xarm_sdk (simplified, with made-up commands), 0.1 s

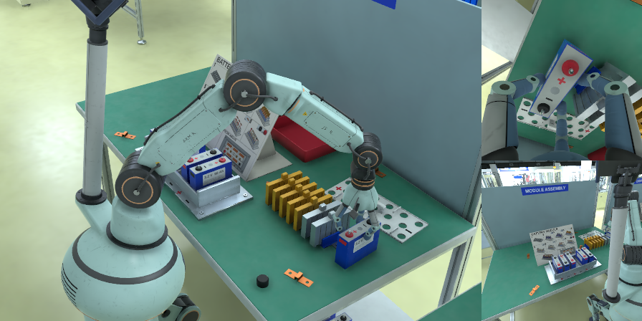R 437 -324 95, 0 0 -100, -10 100 0, 56, tips 0 -37 146, 30 18 146, -31 18 146. Base. Camera -502 -1191 1153, 45 70 -56, 84 -54 0
arm.set_servo_cartesian([436.6, -323.7, 95.1, -179.7, 0.2, -174.5])
arm.set_gripper_position(335)
arm.move_thumb(0.0, -37.5, 146.1)
arm.move_index(30.3, 17.6, 145.7)
arm.move_middle(-30.7, 17.9, 145.9)
base.move(0.0, 0.0, 0.0)

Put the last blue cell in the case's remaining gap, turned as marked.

arm.set_servo_cartesian([436.7, -323.7, 95.3, -179.7, 0.2, -174.5])
arm.set_gripper_position(343)
arm.move_thumb(0.0, -38.5, 147.1)
arm.move_index(27.3, 15.6, 146.7)
arm.move_middle(-26.7, 15.9, 146.9)
base.move(0.0, 0.2, 0.0)
